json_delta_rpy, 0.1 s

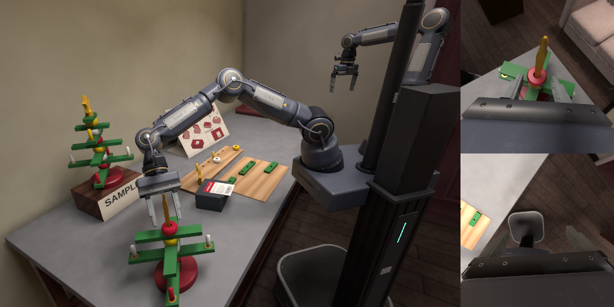R 407 -179 377, 0 0 -100, 0 -100 0, 110. L -120 748 205, -68 -10 -73, -14 99 0, 53. Base. Camera -653 719 656, 86 -24 -45, -28 -96 -1

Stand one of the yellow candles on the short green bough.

{"left": {"position": {"x": 15.0, "y": -2.3, "z": 4.1}, "rotation": {"roll": 0.0, "pitch": -0.5, "yaw": -1.2}, "grip": 0.22}}
